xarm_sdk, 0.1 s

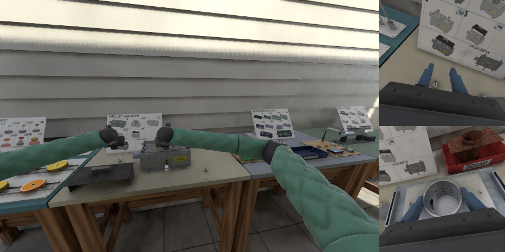R 901 -7 130, 78 2 -62, 2 -100 0, 88. L 977 299 116, 77 13 -62, 17 -99 0, 40. Base. Camera 157 -15 492, 93 -18 -31, -19 -98 0
right.set_servo_cartesian([901.3, -6.6, 129.8, -179.8, -51.3, 1.2])
right.set_gripper_position(676)
left.set_servo_cartesian([977.3, 299.4, 115.7, 179.9, -51.8, 9.6])
left.set_gripper_position(308)
base.move(0.0, 0.0, 0.0)

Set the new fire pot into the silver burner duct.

right.set_servo_cartesian([900.1, -7.2, 132.0, -180.1, -51.8, 1.4])
right.set_gripper_position(593)
left.set_servo_cartesian([977.5, 299.4, 115.4, 179.9, -51.7, 9.6])
base.move(0.0, -0.1, 0.0)
